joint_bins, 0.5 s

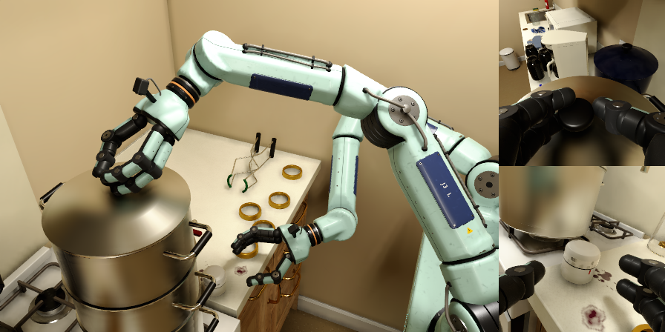R joints 18 69 34 129 -1 -70 44, 597 114 65, 70 68 -21, 71 -68 19, 82, tips 0 -53 177, 15 51 178, -15 52 178. L joints -51 61 -95 61 -22 74 127, 726 379 501, 30 82 -48, 94 -35 0, 22, tips 0 23 176, 15 -16 176, -15 -26 178. Torso joints 574. Camera 253 833 951, 34 -74 -58, -91 -42 -1

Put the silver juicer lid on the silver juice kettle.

128 128 128 128 128 128 128 138 128 128 128 128 128 128 128 128 128 128 128 128 128 128 128 128 105 128 143 128 128 104 129 128 115 127 128
